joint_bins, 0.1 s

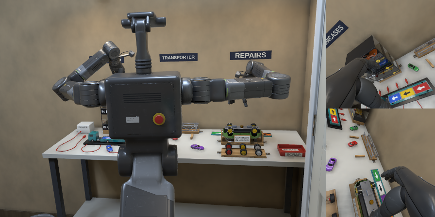R joints 81 81 -73 91 106 -68 -28, 450 -443 238, -7 0 -100, 81 59 -6, 96, tips 15 -12 123, 21 106 124, 4 106 125, -13 107 122, -28 104 102. L joints 83 43 -49 112 63 -107 54, 477 194 365, -1 0 -100, -100 0 1, 96, tips 15 12 123, 21 -106 124, 4 -106 125, -13 -107 122, -28 -104 102. Torso joints 328. Base. Camera -1214 -167 669, 96 8 -26, 7 -100 -5

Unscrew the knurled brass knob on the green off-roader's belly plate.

128 128 128 128 128 128 128 255 128 128 128 128 128 128 128 128 128 128 128 128 128 128 128 128 128 128 128 128 128 128 255 128 128 128 128 128 128 128 128 128 128 128 128 128 128 128 128 135 128 129
